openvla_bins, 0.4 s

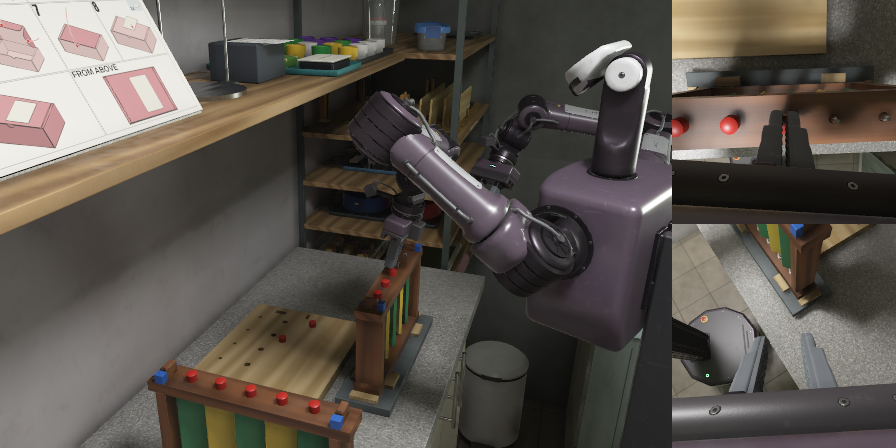R 359 -43 1552, -47 88 -8, -65 -28 71, 30. L 121 82 1350, -21 86 46, 47 -33 82, 3. Base. Camera 828, 0 -93 -37

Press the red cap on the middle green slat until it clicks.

128 128 128 128 128 128 71 128 131 129 128 128 128 15 128 128 128
